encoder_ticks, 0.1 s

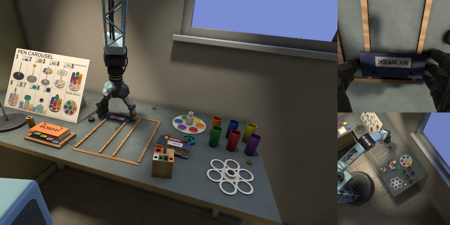R joints 15 59 20 89 -29 37 -59, 799 -19 828, 1 0 -100, 21 98 1, 137, tips 0 -82 176, 30 79 178, 0 79 178, -30 79 178. Torso joints 580. Camera 55 -239 1268, 88 -4 -48, 1 -100 9
2223,2714,2281,3060,1719,2473,1381,137,0,-82,176,30,79,178,0,79,178,-30,79,178,580

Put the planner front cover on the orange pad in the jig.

2221,2721,2278,3058,1717,2468,1383,137,0,-81,176,30,78,178,0,79,178,-30,79,178,580
